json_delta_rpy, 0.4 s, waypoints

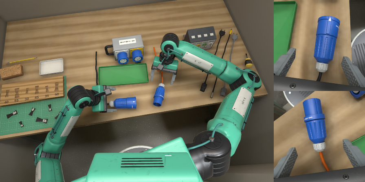R 458 -284 884, -32 20 -93, 59 81 -3, 90. L 445 -23 890, 4 -58 -81, -91 30 -27, 90. Camera 109 -13 1740, 36 -14 -92, -37 -93 0

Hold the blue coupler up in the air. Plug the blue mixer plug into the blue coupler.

{"right": {"position": {"x": -18.0, "y": 8.1, "z": -19.5}, "rotation": {"roll": 0.1, "pitch": -0.1, "yaw": -0.2}, "grip": 0.78}, "left": {"position": {"x": -11.2, "y": -10.4, "z": -21.9}, "grip": 0.76}}
